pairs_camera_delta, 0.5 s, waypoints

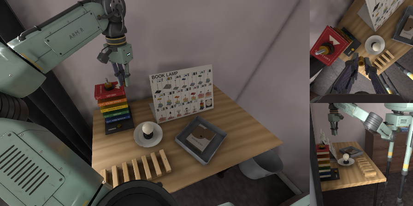R -125 -92 506, 1 72 69, 87 34 -36, 15. Base. Head -20 44. Camera 621, 0 -72 -70

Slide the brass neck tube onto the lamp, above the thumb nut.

position x=-105 y=-58 z=+46 rotation rx=+0.2 ry=-13.2 rz=-12.2 grip=-4 | base forward=+0 left=+0 turn_left=+0.0 | head pan=+0.0 tilt=-0.1
